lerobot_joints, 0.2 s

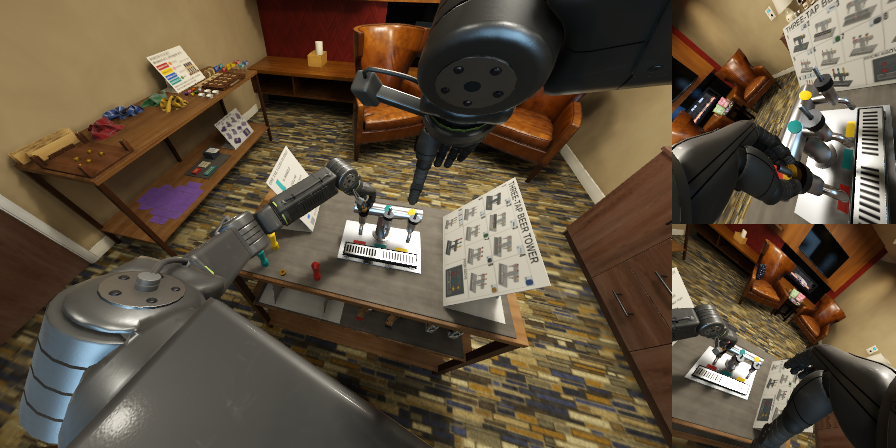R joints 149 9 -111 110 106 -67 94, 408 57 570, 0 0 -100, 100 0 0, 81, tips 13 -10 103, 18 89 104, 3 90 105, -11 90 102, -24 88 86. L joints 42 32 -38 78 47 -61 0, 629 215 226, 0 0 -100, -92 39 0, 15, tips 12 -22 105, 20 -49 105, 5 -50 106, -8 -36 47, -18 -35 43. Torso joints 928. Base. Camera 121 39 773, 56 32 -77, 49 -87 0
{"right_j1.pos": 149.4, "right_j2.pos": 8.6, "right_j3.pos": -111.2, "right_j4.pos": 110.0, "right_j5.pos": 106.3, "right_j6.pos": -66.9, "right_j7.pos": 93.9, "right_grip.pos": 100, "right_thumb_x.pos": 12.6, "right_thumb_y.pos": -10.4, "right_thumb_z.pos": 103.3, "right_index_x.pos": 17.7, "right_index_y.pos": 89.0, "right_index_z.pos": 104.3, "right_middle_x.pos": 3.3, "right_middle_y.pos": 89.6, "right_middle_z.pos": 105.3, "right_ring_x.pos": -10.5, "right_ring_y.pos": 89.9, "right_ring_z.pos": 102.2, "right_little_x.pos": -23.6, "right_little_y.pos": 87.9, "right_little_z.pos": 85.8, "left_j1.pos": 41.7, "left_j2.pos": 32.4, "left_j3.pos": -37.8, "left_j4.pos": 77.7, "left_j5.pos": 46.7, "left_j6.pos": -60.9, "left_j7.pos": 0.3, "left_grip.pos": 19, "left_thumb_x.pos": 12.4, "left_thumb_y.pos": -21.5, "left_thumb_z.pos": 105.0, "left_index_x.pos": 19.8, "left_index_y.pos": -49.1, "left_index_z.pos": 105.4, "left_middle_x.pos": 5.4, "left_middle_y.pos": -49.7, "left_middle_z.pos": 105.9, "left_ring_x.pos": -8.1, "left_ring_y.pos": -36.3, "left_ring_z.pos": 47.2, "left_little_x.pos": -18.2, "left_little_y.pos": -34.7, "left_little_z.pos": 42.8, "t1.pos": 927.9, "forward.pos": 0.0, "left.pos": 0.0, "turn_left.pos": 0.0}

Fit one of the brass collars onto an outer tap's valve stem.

{"right_j1.pos": 149.4, "right_j2.pos": 8.6, "right_j3.pos": -111.2, "right_j4.pos": 110.0, "right_j5.pos": 106.3, "right_j6.pos": -66.9, "right_j7.pos": 93.9, "right_grip.pos": 100, "right_thumb_x.pos": 12.5, "right_thumb_y.pos": -10.3, "right_thumb_z.pos": 103.3, "right_index_x.pos": 17.8, "right_index_y.pos": 89.0, "right_index_z.pos": 104.3, "right_middle_x.pos": 3.3, "right_middle_y.pos": 89.6, "right_middle_z.pos": 105.3, "right_ring_x.pos": -10.6, "right_ring_y.pos": 89.9, "right_ring_z.pos": 102.2, "right_little_x.pos": -23.6, "right_little_y.pos": 87.8, "right_little_z.pos": 85.8, "left_j1.pos": 41.7, "left_j2.pos": 32.4, "left_j3.pos": -37.8, "left_j4.pos": 77.8, "left_j5.pos": 46.7, "left_j6.pos": -61.0, "left_j7.pos": 0.3, "left_grip.pos": 21, "left_thumb_x.pos": 12.4, "left_thumb_y.pos": -20.5, "left_thumb_z.pos": 105.0, "left_index_x.pos": 19.9, "left_index_y.pos": -50.1, "left_index_z.pos": 105.5, "left_middle_x.pos": 5.4, "left_middle_y.pos": -50.7, "left_middle_z.pos": 105.9, "left_ring_x.pos": -8.2, "left_ring_y.pos": -36.4, "left_ring_z.pos": 47.2, "left_little_x.pos": -17.8, "left_little_y.pos": -34.3, "left_little_z.pos": 43.6, "t1.pos": 928.0, "forward.pos": 0.0, "left.pos": -0.1, "turn_left.pos": 0.0}
